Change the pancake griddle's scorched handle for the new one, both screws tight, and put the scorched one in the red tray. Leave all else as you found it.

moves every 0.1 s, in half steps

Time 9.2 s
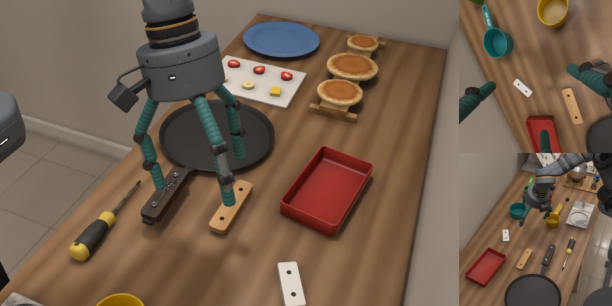C541 R495614369520595474403522506128e427523372

R500500500500500500460
R491502504506510498460
R473508508515528494460
R453512512527546492460
R435516515535564491460
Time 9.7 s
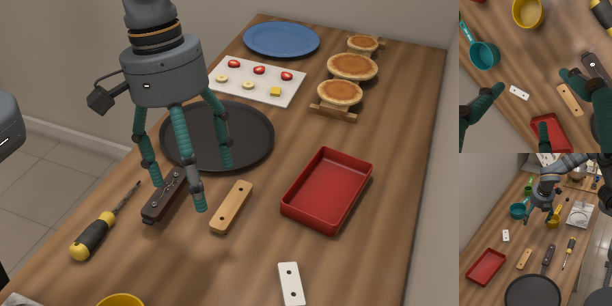C541 R488616371519597483409524534100e422522370

R426518518540576493460
R423520521543580496460
R423520521543580500500
R422520520543582505500
R423520521542582509500
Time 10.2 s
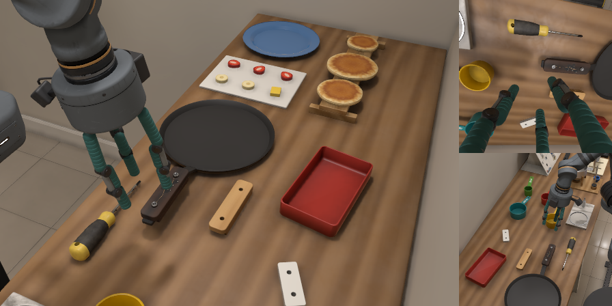C541 R467621376516598507461500592055e406519362

R421520522542582514500
R424520521541578516500e452500469
R428518519540574519500e458502465
R439514515533560519500e468502472
R457508510524542517500e478502483
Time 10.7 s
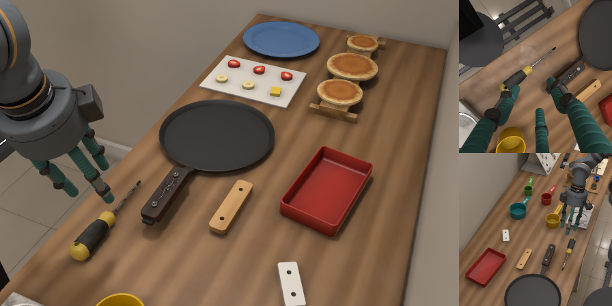C541 R449626381514595527523470592055e393519355

R476506509514524509500
R491504504506510504500
R498500501
hold
R500500500
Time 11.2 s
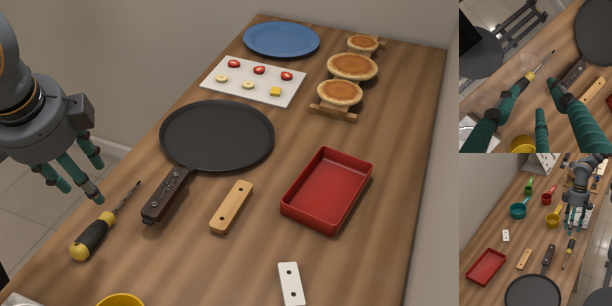C541 R446626382513594531535466587055e391519354

R497508499508498499500
R494520496517498493500
R489532489526500490500e511518472
R488540485532500488500e519530460
R485542484537500484500e525546449
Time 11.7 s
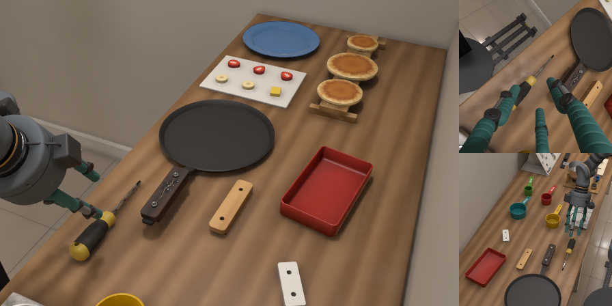C541 R444633380517586548532449580055e395523349

R490546485540500480500e533562436
R492544484538502481500
R494534485531502486500
R492522490520502490500
hold
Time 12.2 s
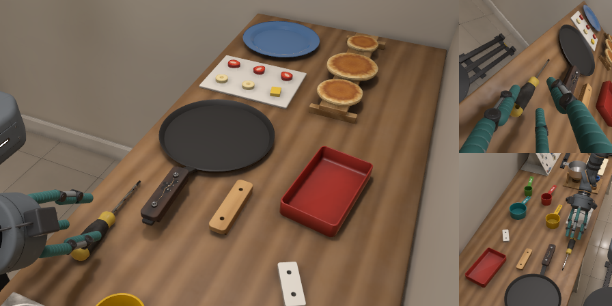C541 R441643377529564571524423560055e403539333

R498502501502500499500
hold
hold
R503516507
R506532515
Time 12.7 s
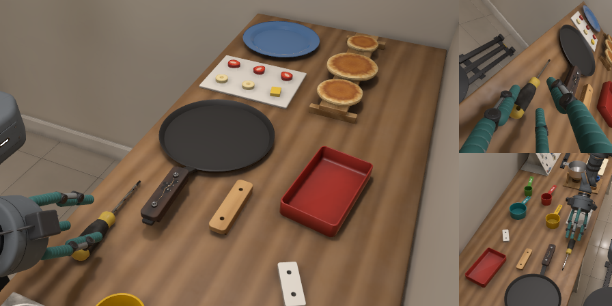C541 R442645378528564571524423560055e404540332

R507536512
R503532503
R500528500
R498524501
R498514501
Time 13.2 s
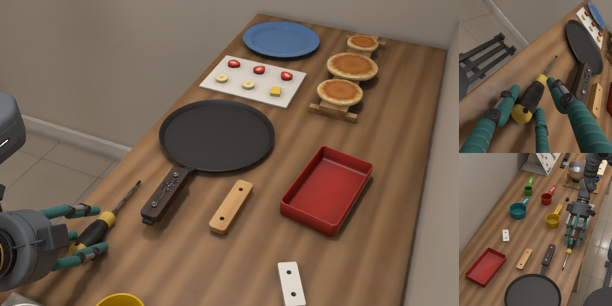C541 R442653379528564571524423559055e410547331

hold
hold
R500502500500500500475
hold
hold
hold
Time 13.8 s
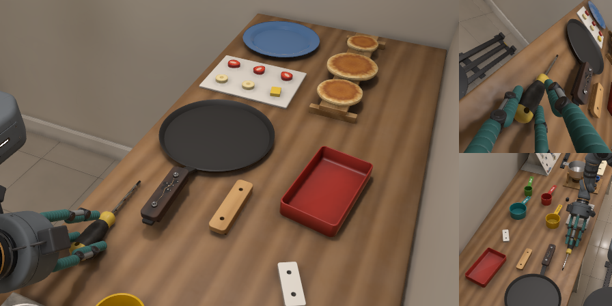C541 R442653379529564571524423559041e410548331

R500500500
hold
hold
hold
hold
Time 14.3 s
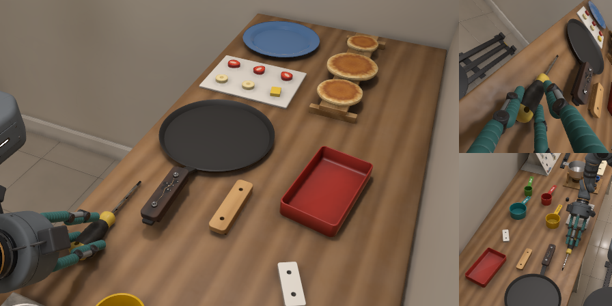C541 R442653379528564571524423560039e410548331

R500496500
R500476500498500501500
R500452500497500503500
R501430502495500504500
R505418507492500507500
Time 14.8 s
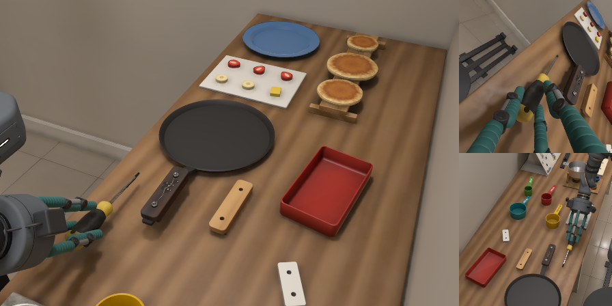C541 R443644379528567569525426562039e404538335

R516418519482502515500
R529424532474502523500
R538434537469504525500
R540444536469504525500
R540446536471504524500
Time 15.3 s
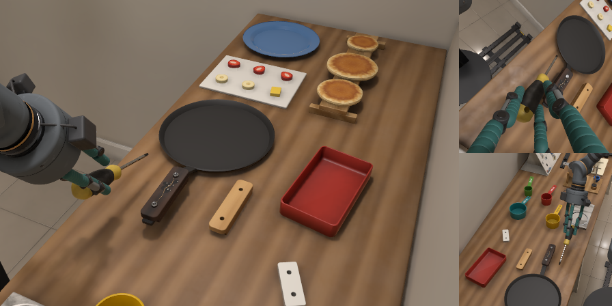C541 R448626385516584552538446575039e395522351

R540446538467506526500
R544446541461508526500
R549450543455508528500
R551454543453508529500
R551462543451508530500
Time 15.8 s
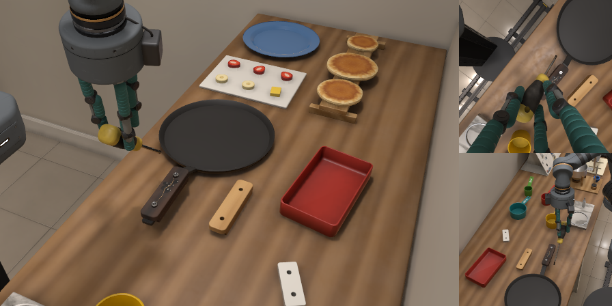C541 R461610397493599514552492585039e413522366

R549470543451508528500
R547478544450508526500
R546484542448508527500
R546486540449506524500
R543488539453506523500
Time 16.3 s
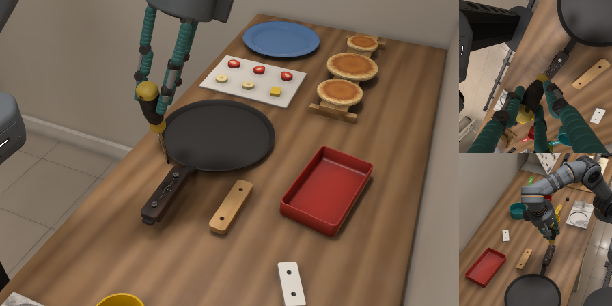C541 R474603407469591471554542573039e446533399

R530490533462504517500
R520494524472504511500
R509498512485500506500
R503500503
hold
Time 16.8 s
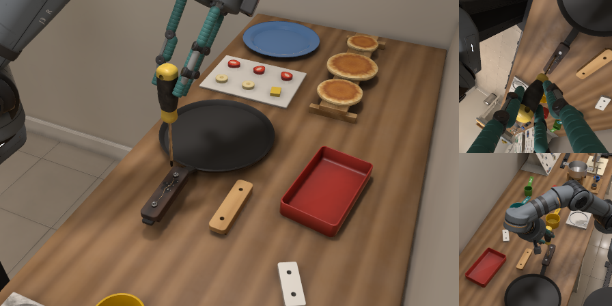C541 R479602413461579454551561561039e457542418

hold
hold
hold
hold
hold
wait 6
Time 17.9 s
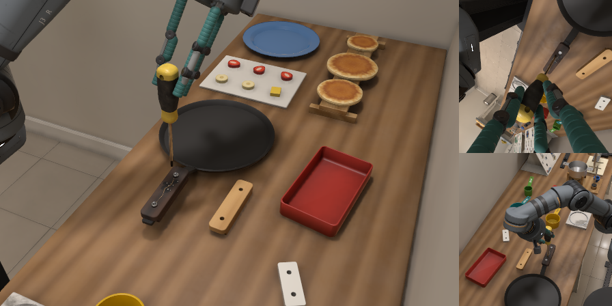C541 R479602413461580454551561561039e457542418

R501506497499502498500
R505510496500502496500
R505508496
hold
hold
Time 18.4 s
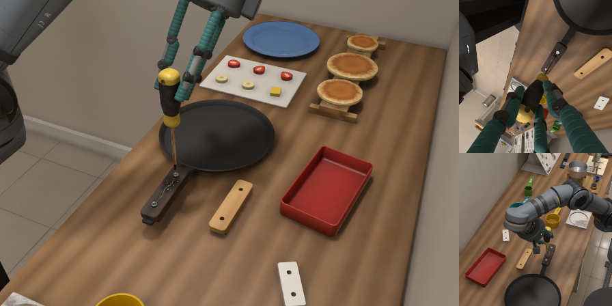C541 R480603412462580454553559560039e457542416

hold
hold
hold
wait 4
R500510500e500496500
R500520500
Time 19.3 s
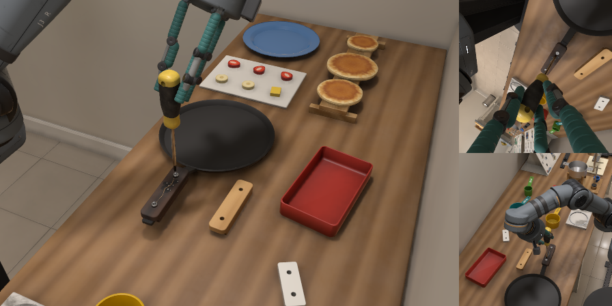C541 R480605412462580454553560560039e457542416

R501516502
R500510500
R500506500
R500506500500496500500
R499506503500484500500
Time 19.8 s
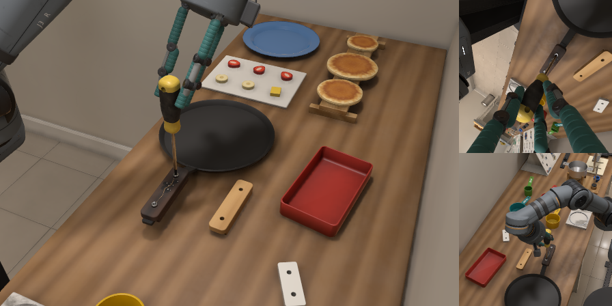C541 R480607412462580454552560561039e457542416

R499506503500472500500
R497504503500466500500
R497504503502464499500
R496504501503464501500
R496504501501464502500
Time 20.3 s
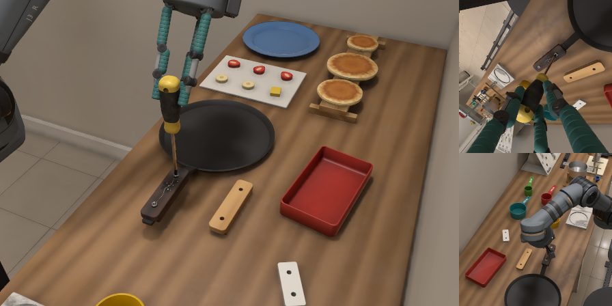C541 R479607413480580444530560575039e450538417

R496504501501464502500
R496504501501466502500
R496504501501466502500
R496504501501464502500
R496504500501464502500
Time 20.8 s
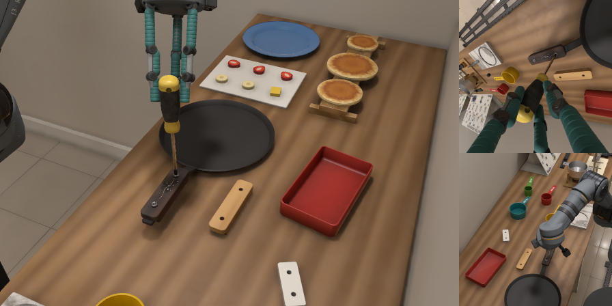C541 R477607413500580440504560580039e440533415

R496504500501466502500
R496504500501466504500
R496504500501464504500
R495504498501466502500
R495504498501466502500
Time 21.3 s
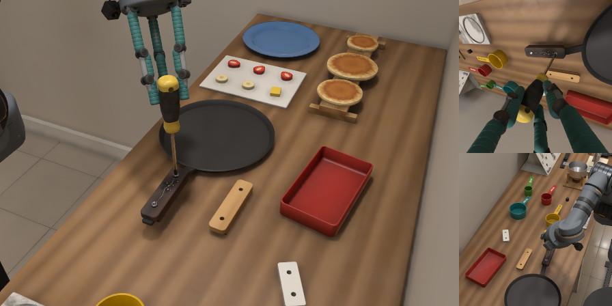C541 R476607413518580443480560577039e431528410

R497504497501466504500
R497504497500468504500
R497504499499480503500
hold
hold
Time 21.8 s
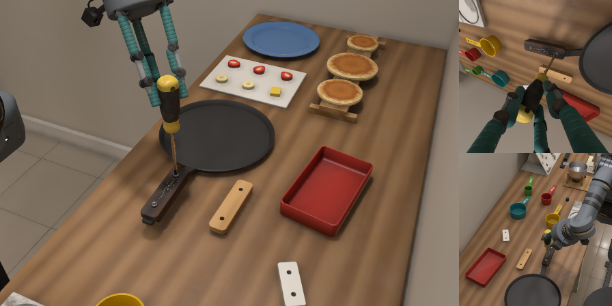C541 R475607413530580448463560571038e425525404

hold
hold
hold
hold
hold
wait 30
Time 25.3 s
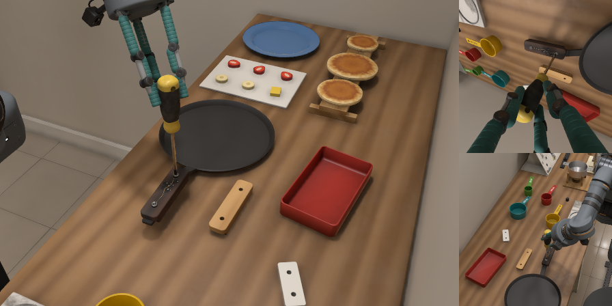C541 R475607413530580448463560571038e425525405

R501504497501512502500
R502500499501524502500
R501484497501524504500
R500466494501520502500
R495470481500532500500
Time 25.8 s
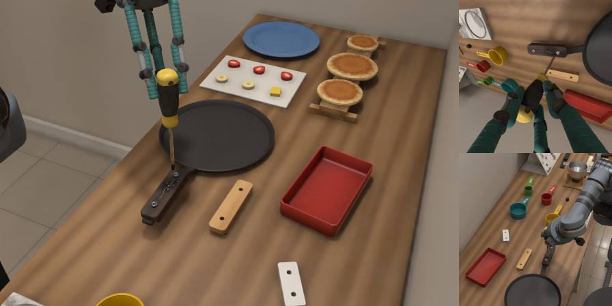C541 R476603413520581445474559577038e428526407

R494486468497548499500
R496498463498560501500
R495500459498564501500
R492498456498562501500
R492498456499562498500e543520477
